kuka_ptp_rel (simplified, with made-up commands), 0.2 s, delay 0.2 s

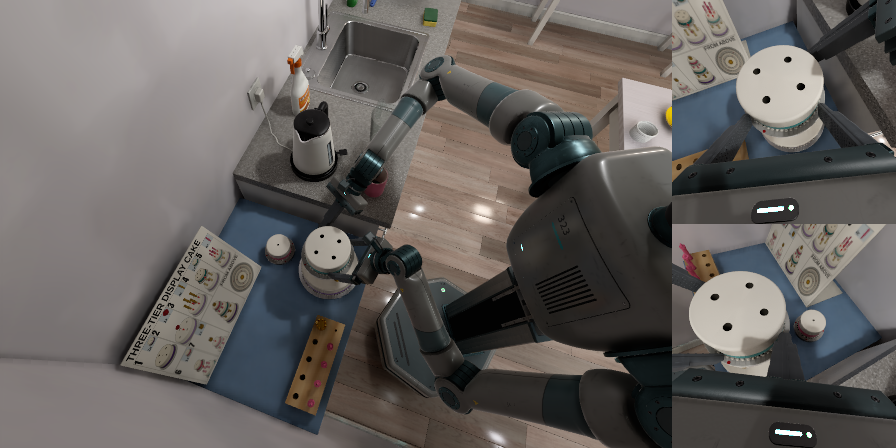R joints 9 67 -41 121 -143 38 26, 521 -333 214, 57 33 -75, 48 -88 -2, 0. L joints 22 -3 -65 106 -1 -85 -151, 474 -213 217, 49 -38 -79, -63 -77 -3, 118. Torso joints 927. Base. Camera 568 111 1196, -8 -41 -91, -99 15 2

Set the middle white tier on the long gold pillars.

R: PTP_REL {A1 -0.62, A2 -0.75, A3 -0.16, A4 -1.13, A5 -0.67, A6 -0.85, A7 -0.41}
R: GRIP(0.3)
L: PTP_REL {A1 -0.46, A2 0.36, A3 -0.29, A4 -0.96, A5 -0.39, A6 1.49, A7 0.21}
L: GRIP(116.2)
